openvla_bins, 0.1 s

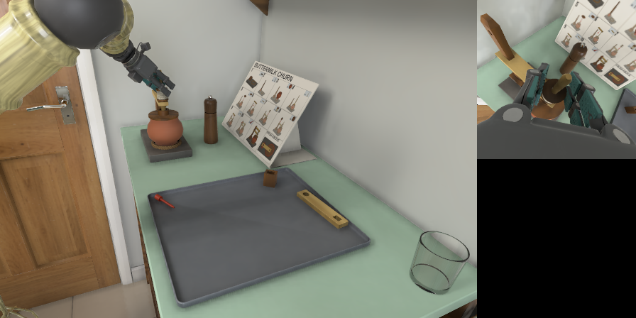R -264 -254 1075, 44 38 82, 77 31 -55, 38. Base. Camera 521, 3 -89 -46

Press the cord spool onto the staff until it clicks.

128 125 127 128 128 128 1 128 128 128
